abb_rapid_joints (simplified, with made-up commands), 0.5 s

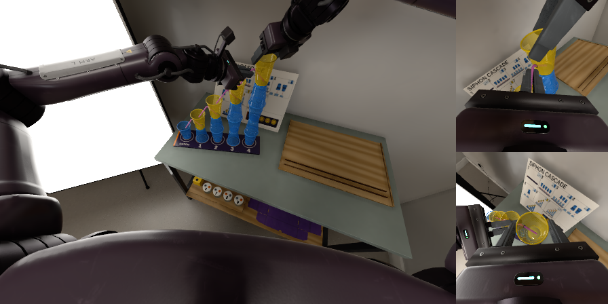R joints 126 32 -105 90 -58 8 -54, 642 -63 1196, 58 32 -75, 48 -88 0, 67. L joints 101 43 -98 101 -21 -4 -101, 641 -16 1145, 60 -70 -38, -80 -50 -33, 3. Torso joints 719. Base. Camera 128 7 1419, 56 5 -83, 9 -100 0
T_ROB_R: MoveAbsJ [125.9,32.1,-105.0,89.5,-58.5,8.5,-54.1], v10, fine, tool0;
T_ROB_R: g_MoveTo 67.5;
T_ROB_L: MoveAbsJ [101.4,42.9,-98.2,100.8,-21.2,-4.2,-100.9], v10, fine, tool0;
T_ROB_L: g_MoveTo 3.3;
Set_torso [719.3];
Set_base [0.0,0.0,0.0];

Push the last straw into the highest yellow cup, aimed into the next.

T_ROB_R: MoveAbsJ [125.8,32.1,-105.0,89.4,-58.4,8.6,-54.3], v10, fine, tool0;
T_ROB_R: g_MoveTo 77.3;
T_ROB_L: MoveAbsJ [101.5,42.8,-98.2,100.7,-21.4,-4.2,-100.8], v10, fine, tool0;
T_ROB_L: g_MoveTo 16.3;
Set_base [-0.1,0.2,0.0];
